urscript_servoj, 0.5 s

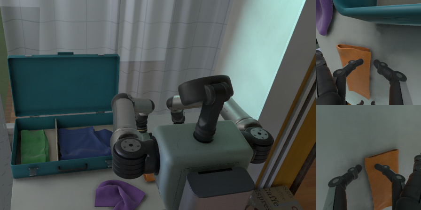R joints 88 6 -136 57 -70 36 -41, 526 -181 40, -40 -12 -91, -92 2 40, 30, tips 0 -25 145, 23 102 129, 0 23 147, -23 103 129. L joints 87 -3 -133 54 -60 44 -29, 516 35 42, -41 -7 -91, 91 -1 -41, 23, tips 0 21 145, 23 -103 129, 0 -20 147, -23 -101 131. Torso joints 785. Base. Camera -670 447 1320, 76 -28 -59, -26 -96 13
servoj([1.5330, 0.1015, -2.3673, 0.9904, -1.2205, 0.6354, -0.7170]) # right
rq_move(195) # right
set_thumb([0.000, -0.025, 0.145]) # right
set_index([0.023, 0.102, 0.129]) # right
set_middle([0.000, 0.023, 0.147]) # right
set_ring([-0.023, 0.103, 0.129]) # right
servoj([1.5148, -0.0571, -2.3170, 0.9408, -1.0537, 0.7694, -0.5021]) # left
rq_move(208) # left
set_thumb([0.000, 0.021, 0.145]) # left
set_index([0.023, -0.103, 0.129]) # left
set_middle([0.000, -0.020, 0.147]) # left
set_ring([-0.023, -0.101, 0.131]) # left
set_torso([0.785])
set_base([0.000, 0.000, 0.0000])

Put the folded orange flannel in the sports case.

servoj([1.6943, 0.3116, -2.2664, 1.3485, -1.1514, 0.3039, -0.5598]) # right
rq_move(167) # right
set_thumb([0.000, -0.031, 0.145]) # right
set_index([0.023, 0.103, 0.129]) # right
set_middle([0.000, 0.029, 0.146]) # right
servoj([1.6743, 0.0432, -2.2142, 1.2614, -1.0263, 0.4830, -0.4609]) # left
rq_move(154) # left
set_thumb([0.000, 0.034, 0.145]) # left
set_index([0.023, -0.102, 0.129]) # left
set_middle([0.000, -0.033, 0.147]) # left
set_ring([-0.023, -0.103, 0.128]) # left
set_base([0.000, 0.000, 0.0002])
